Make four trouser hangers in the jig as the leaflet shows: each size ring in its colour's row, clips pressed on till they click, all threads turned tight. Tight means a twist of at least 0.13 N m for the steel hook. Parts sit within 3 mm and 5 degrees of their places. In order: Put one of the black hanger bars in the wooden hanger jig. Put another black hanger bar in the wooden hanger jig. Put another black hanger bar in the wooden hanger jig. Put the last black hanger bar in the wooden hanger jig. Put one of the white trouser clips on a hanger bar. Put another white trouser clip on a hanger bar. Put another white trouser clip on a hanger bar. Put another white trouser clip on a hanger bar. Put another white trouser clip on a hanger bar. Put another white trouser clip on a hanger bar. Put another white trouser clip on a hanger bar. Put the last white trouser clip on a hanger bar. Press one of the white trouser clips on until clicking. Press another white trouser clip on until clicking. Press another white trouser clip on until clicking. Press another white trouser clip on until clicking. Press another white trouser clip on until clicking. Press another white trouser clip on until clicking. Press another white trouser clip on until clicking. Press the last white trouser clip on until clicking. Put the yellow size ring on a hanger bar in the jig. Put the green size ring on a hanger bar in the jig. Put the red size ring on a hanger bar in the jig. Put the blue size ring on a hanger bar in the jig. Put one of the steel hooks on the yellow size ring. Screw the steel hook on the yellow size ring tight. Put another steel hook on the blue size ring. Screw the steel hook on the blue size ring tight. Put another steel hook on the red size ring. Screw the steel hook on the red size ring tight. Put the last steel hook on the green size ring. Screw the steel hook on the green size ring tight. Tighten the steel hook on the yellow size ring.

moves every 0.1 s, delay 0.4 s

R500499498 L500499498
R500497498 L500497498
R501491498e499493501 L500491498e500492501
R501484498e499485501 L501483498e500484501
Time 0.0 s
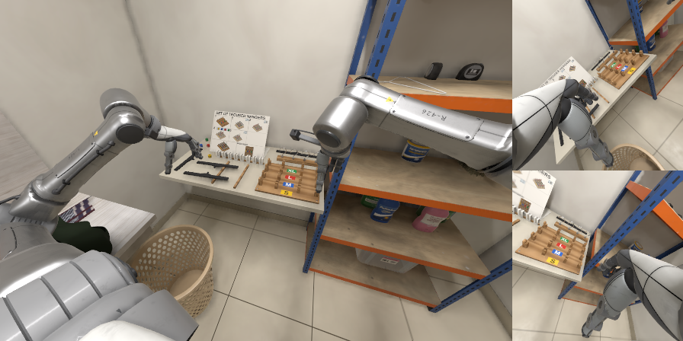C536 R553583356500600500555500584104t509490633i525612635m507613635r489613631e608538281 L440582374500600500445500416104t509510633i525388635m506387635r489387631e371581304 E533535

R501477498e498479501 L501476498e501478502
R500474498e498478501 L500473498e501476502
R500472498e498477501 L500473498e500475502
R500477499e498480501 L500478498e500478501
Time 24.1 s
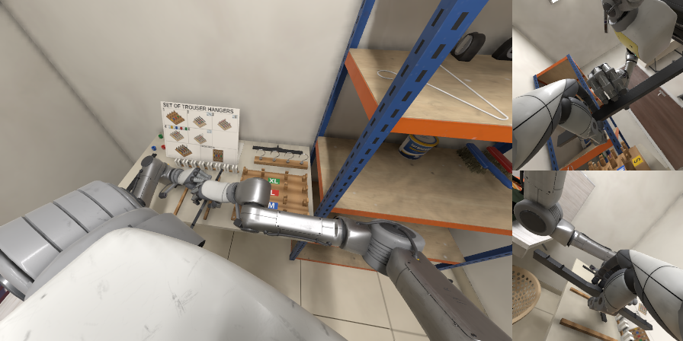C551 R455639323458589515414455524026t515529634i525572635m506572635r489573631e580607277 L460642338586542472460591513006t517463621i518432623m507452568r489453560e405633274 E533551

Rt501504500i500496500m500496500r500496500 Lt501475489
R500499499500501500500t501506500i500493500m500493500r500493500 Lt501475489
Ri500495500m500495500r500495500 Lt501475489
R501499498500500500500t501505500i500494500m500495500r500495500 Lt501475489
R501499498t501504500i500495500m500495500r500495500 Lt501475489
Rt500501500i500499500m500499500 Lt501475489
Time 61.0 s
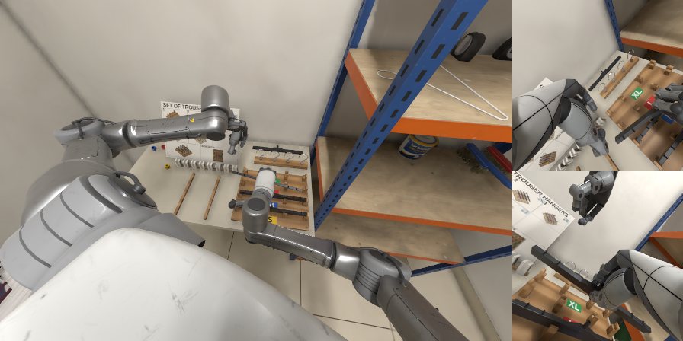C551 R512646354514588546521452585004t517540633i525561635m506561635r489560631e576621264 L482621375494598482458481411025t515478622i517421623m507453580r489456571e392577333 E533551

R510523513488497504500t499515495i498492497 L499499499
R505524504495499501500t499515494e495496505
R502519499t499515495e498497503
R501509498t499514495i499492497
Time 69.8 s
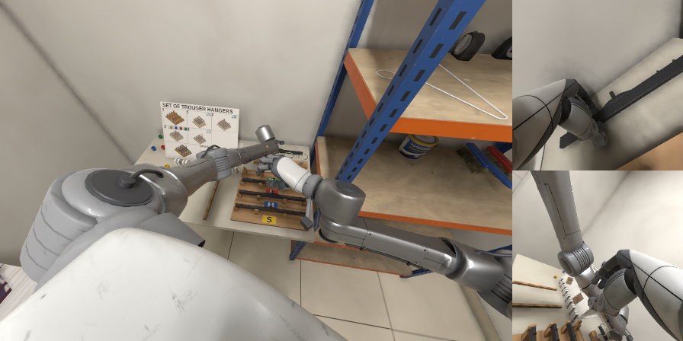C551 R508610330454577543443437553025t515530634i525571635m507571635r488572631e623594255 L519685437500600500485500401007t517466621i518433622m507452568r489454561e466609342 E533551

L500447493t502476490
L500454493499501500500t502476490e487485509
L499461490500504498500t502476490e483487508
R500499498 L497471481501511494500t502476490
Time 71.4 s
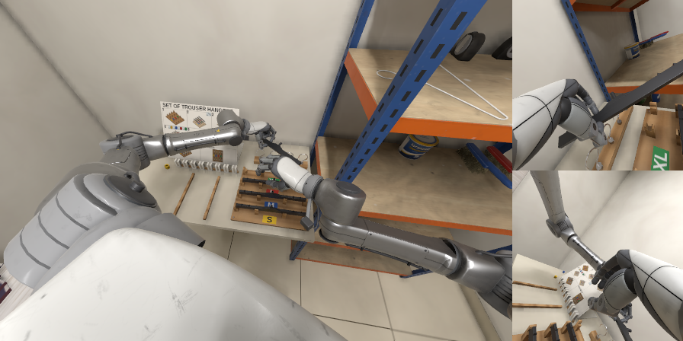C551 R508610330454578543443437553025t515530634i525571635m507571635r488572631e623594255 L515639399540592497423531445007t517466622i518433622m507452568r489454560e404590337 E533551

L495486456504531484500t502476490
L495486456504532483500t502476490
L495487457504532483500t502476490
L496488457504532484500t502476490
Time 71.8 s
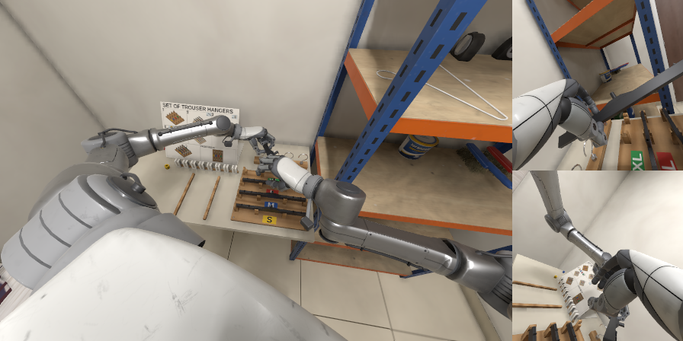C551 R508610330454578543443437553025t515530634i525571635m507571635r488572631e623594255 L513636385552584486416547475007t517466622i518433622m507452568r489454560e399590333 E533551

L497489462504528486500t502476490e521511506
L498490469503523489500t502476490
L498493478502517492500t502476490
L499495485501511495500t502476490
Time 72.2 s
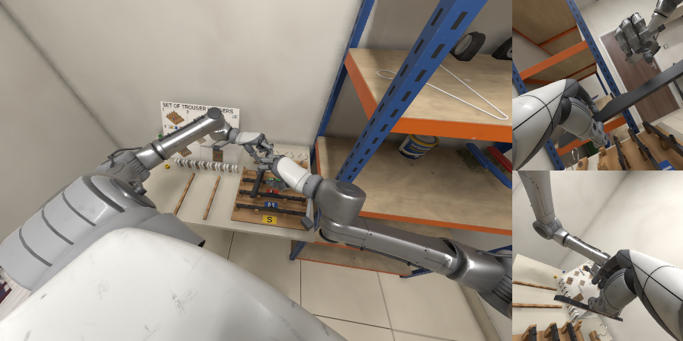C551 R508609330454578543443437553025t515530634i525571635m507571635r488572631e623594255 L511630366560573466427567515007t517466622i518433622m507452568r489454560e404603328 E533551

L500497492500506497500t502476490
L500498496t502476490
Lt502476490
Lt502476490
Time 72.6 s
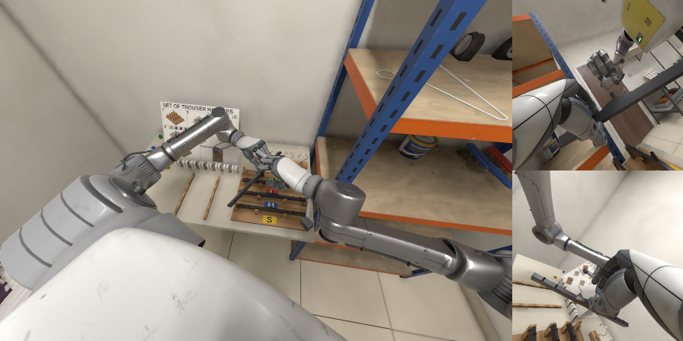C551 R508610330454578543443437553025t515530634i525571635m507571635r488572631e623595255 L510626352557565451449576541007t517466622i518433622m507452568r489454560e410607329 E533551

Lt502476490
Lt502476490
R500500499 Lt502476490
R495509504501499499500 Lt502476490
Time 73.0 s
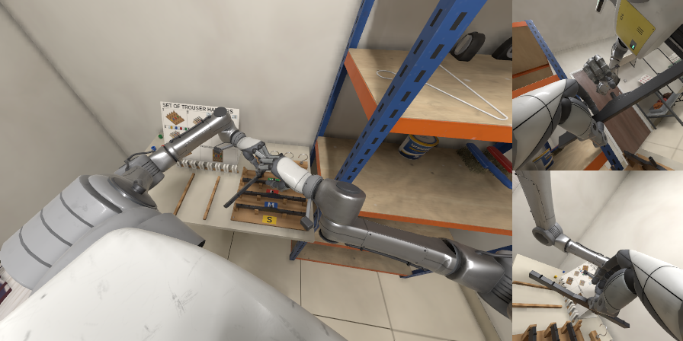C551 R508610330454578543443437553025t515530634i525571635m507571635r488572631e623594255 L510626350556564448453577543007t517466622i519433622m507452568r489454560e411607330 E533551

R489519509502498498500 Lt502476490
R486523512502498498500 Lt502476490
R487522511502499498500 Lt502476490
R489519509 Lt502476490
R491516507 Lt502476490
R495509504 Lt502476490
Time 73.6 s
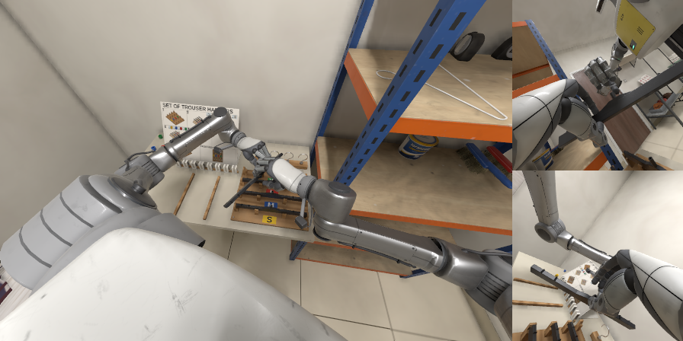C551 R505615333454578543441437551025t515530634i525571635m507571635r488572631e620597256 L510626351556564448453577543007t517466622i519433622m507452568r489454560e411607330 E533551

Lt502476490
Lt502476490
Lt502476490
Lt502476490
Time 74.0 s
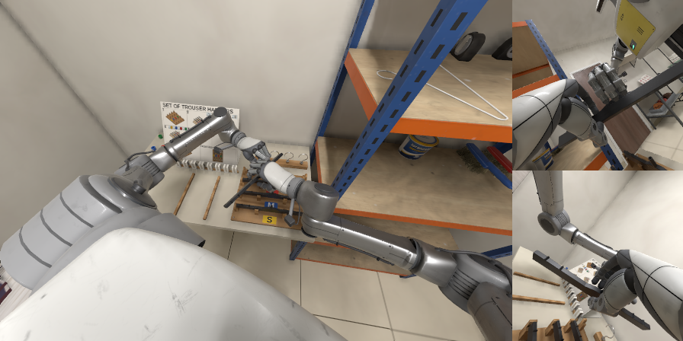C551 R500623338455578544440437550025t515530634i525571635m507571635r488572631e613604258 L510626350556564448453577543007t517466622i519433622m507452568r489454560e411607330 E533551

Lt502476490
Ri500499500r500498500 Lt502476490
Rt501504501i500496501m500497501r500495500 Lt502476490
R500499498500501501500t501507501i500493501m500493501r500495500 Lt502476490
Rt501509501i500495500r500495500 Lt502476490
R500499498500500500500t501505500i500494499m500495500r500495500 Lt502476490
Rt500503499i500495499m500498499r500495500 Lt502476490
Rt501514495i499489497m500495498 Lt502476490
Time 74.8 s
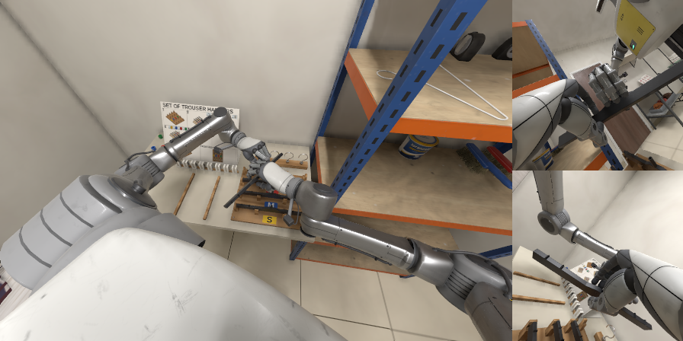C551 R500623338455578544440437550022t515532634i525569636m507570635r488569631e612604258 L510626350556564448453577543007t517466622i519433622m507452568r489454560e411608330 E533551

Rt500500499i500498500m500498500 Lt502476490
Rt501511497i499495498m500497499r500496500 Lt502476490
Rt502522492i498489496m499495498r500496498 Lt502476490
Rt503531487i498485493m499493496r500495498 Lt502476490
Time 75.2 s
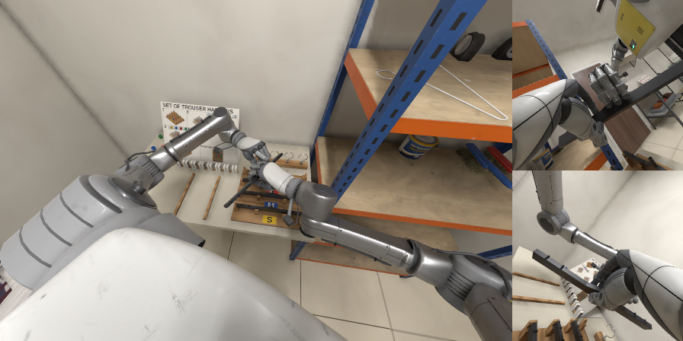C551 R500624338455578544441437550008t516538634i525562635m507563635r488563632e612605258 L510626350556564448453577543007t517466622i518433622m507452568r489454560e411607330 E533551

Rt503527489i498486494r500495498 Lt502476490
Rt502523490i498487494m500493497r500496498 Lt502476490
Rt502520492i498489496m500494498r500496499 Lt501480493i503518491
Rt501517493i498491496m500495498 L501499498501501500500t500492498i501507497
Rt501516494i498491497r501497499 Lt500501500i500500501
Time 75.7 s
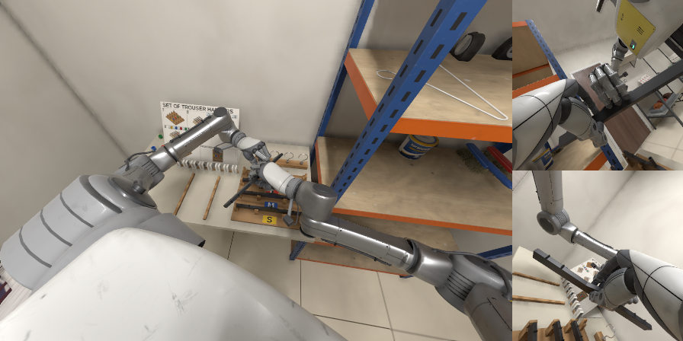C551 R500624338455578544441437550005t517541634i525561635m506562635r488562631e612605258 L510626350556564448453577543007t517466622i518433622m507452568r489454560e411608330 E533551

Rt501515495i498491497m500496498 Li500499500
Rt501515495r500497499 Lt500501500
Rt501515495 Li500499499
Rt501515495i499492497 L499498499t500502500i500498500
Rt500514495 L493491505t499507499i499493500m500501503r500501503
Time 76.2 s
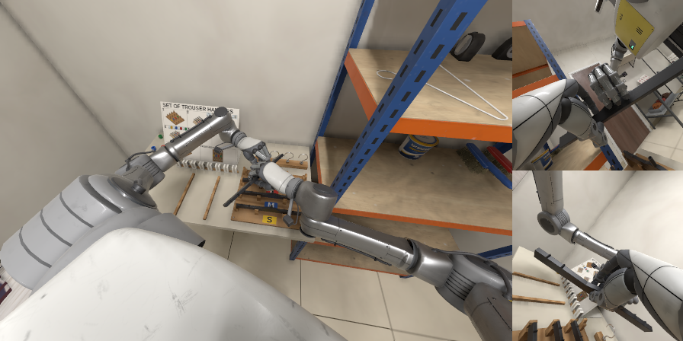C551 R500624338455578544441437550005t517540634i525561635m506562635r488561632e612605258 L510626350556564448453577544008t517466622i518433622m507452568r489454560e412607330 E533551

Rt500513496i499493497m500497499 L486484511500499500500t499510500i499490501m500501506r500501506
Rt500512496 L480482514500497501500t499507500i499493501m500500506r500501506
R501499500t500512496 L476485513500494502500m500500507r500501506
R503503506497504499500t500513496 L470495509501487504500m500500506r500502505e468485487
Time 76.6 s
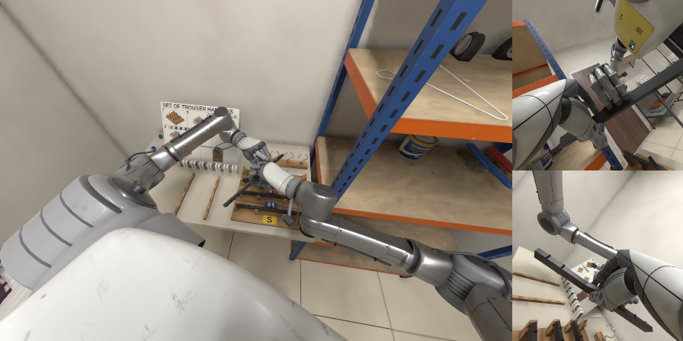C551 R500624338455578544441437550005t517540634i524561635m506562635r488561631e612605258 L510626350556564448453577544011t517468622i518431622m507452568r489454560e411607330 E533551

R507509515493510497500t500514495i499492497 L463504506501481506500m500501505e455483475
R510514525489516496500t500515495 L457510505501476508500
R513518533486520496500t500514495 L454512505502472509500r500500501
R516520539485523495500t500514495m500496498e480488526 L453513505502471509500
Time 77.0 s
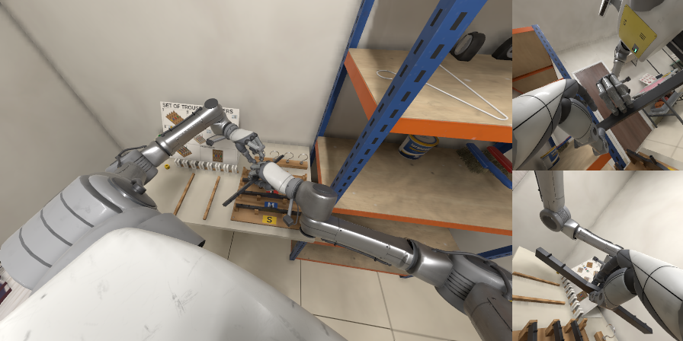C551 R500624338455578544441437550005t517540634i524561635m507561635r488561631e612605257 L502620356557565450450576542024t515477622i517422623m507452575r489455567e406603330 E533551

R517521540484524494500t500514495e476486530 L453514505502471509500
R518522540484524494500t500515495e472486530 L454514505502471510500
R518522541484525494500t500515494i499491497 L455514505502472510500
R518521541484525494500t500515494 L458512504503474509500e475471462
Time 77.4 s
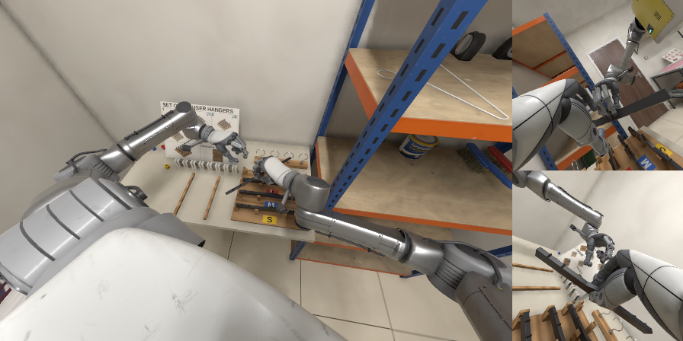C551 R505630349468586540451449570005t517540634i525561635m507561635r488561631e608602264 L485623361563573473431568522023t515477622i517422623m507453580r489457571e385594315 E533551

R517521540484524494500t500515495 L462511504502476508500e481472470
R515520537486521495500t500517494i498490496 L472509503502481506500e488477481
R513520531488518496500t500518493m499495498r500497499e457483524 L482506502501488504500e493484490
R510523522492514496500t500518493e464482520 L491503500501494502500e497492496
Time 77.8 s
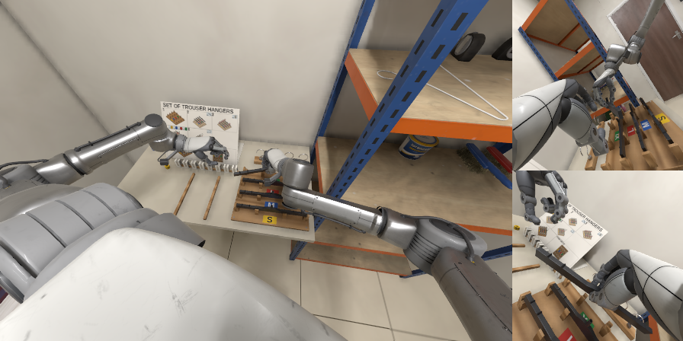C551 R513641366486596525477472593005t517540634i525561635m507561635r488561631e597597276 L464630365557582501418557491023t515477622i517422623m507453580r489457571e368581295 E533551

R508526514495509497500t500518493e469485515 Le499498499
R505526507498505498500t500519493i499489496m500495498e476491509
R502522501t500519493r501497499e483496505
R500513498t500519493i498489496e490500502
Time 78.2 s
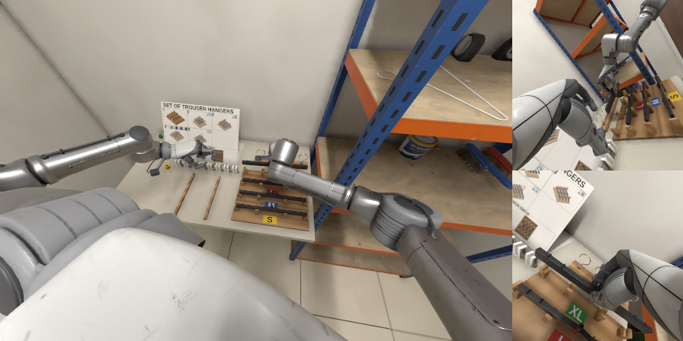C551 R520651381497600505505495600005t517540634i525561635m507561635r488561631e580591287 L451635367547586517419550469024t515477622i517422623m507453580r489457571e362571286 E533551

Rt500518493
Rt500517494i498490496
R501498499t499517494m500496498
Rt499516494
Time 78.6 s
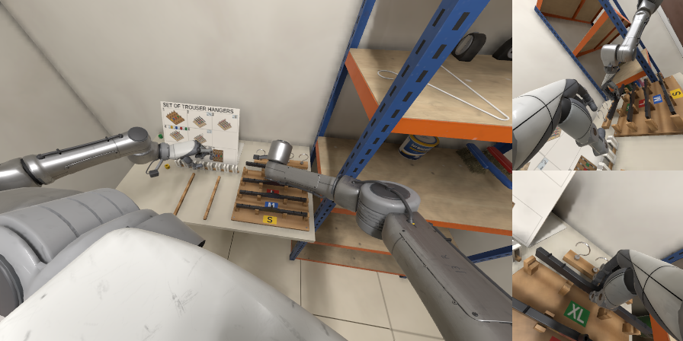C551 R522662385501600500514500599005t517540634i525561635m506561635r488560631e571587291 L451635367546587519419550468024t515477622i517422623m507453580r489457571e362570285 E533551

Rt499516494
Rt499516494i499491497
R500500498499497501500t499517494
R500502498498494501500t499517494e497494503
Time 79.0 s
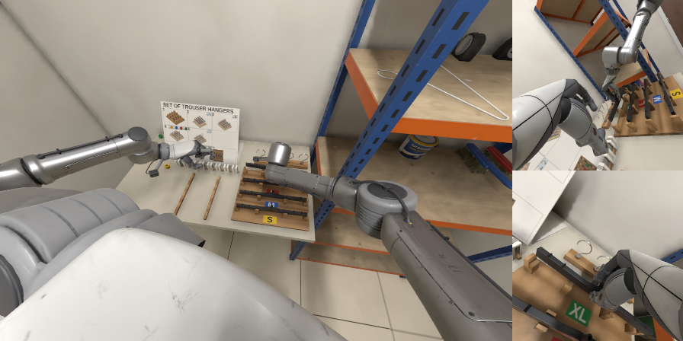C551 R522663385501600500514499599005t517540634i525561635m506561635r489560631e571587291 L451635367546587519419550468024t515477622i517422623m507453580r489457571e362570285 E533551

R500504498t499516494
R500506498t499515495e493496503
R500507498t499515495i498492497
R500506498t499514495
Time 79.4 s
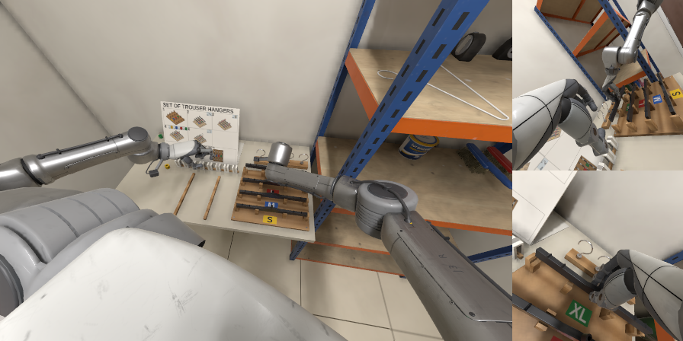C551 R522664385500600499511501599005t517540634i525561635m506561635r489560631e571587291 L451635367546587519419550468024t515477622i517422623m507453580r489457571e362570285 E533551

R500506498t499514495
R500505498t499514495
R500504498t499514495
R501503498t499515495
